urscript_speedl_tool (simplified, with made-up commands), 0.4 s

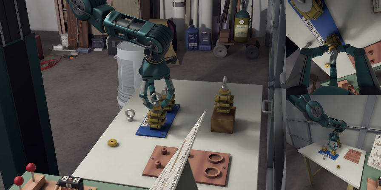R 13 546 1135, 1 100 -1, 24 -1 -97, 30, tips 0 -23 153, 20 12 152, -21 12 153. Base. Camera 647, -2 42 91, 100 5 0

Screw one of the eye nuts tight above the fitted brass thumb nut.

speedl(in_tool([0.002, 0.002, 0.000, 0.00, 0.00, 0.00]), a=5)
rq_move(214)
set_thumb([0.000, 0.014, 0.002])
set_index([-0.010, -0.005, 0.000])
set_middle([0.012, -0.007, 0.000])
set_base([0.000, 0.000, 0.000])
